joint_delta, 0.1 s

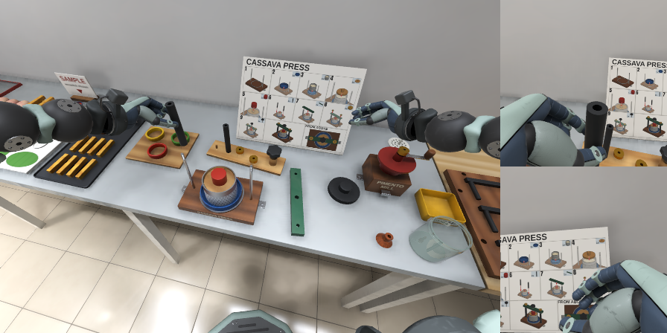R joints 142 82 54 117 43 11 -2, 546 -314 265, 47 66 -58, 81 -59 -1, 21, tips 13 23 104, 18 56 105, 4 55 105, -11 56 102. L joints 135 56 52 110 23 -4 -2, 557 136 281, 10 -78 -62, -99 -12 -1, 6, tips 13 -27 104, 14 -53 105, 6 -38 53, -8 -36 47. Torso joints 757. Base. Head -5 50. Camera 130 -8 606, 64 -6 -77, -9 -100 0

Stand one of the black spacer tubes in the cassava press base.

R499498499498498500500499t500500500i500500500m500500499r500500500 L521527494529515499498494t501485495i502515495m500500501r500500500 B500500500 E501500
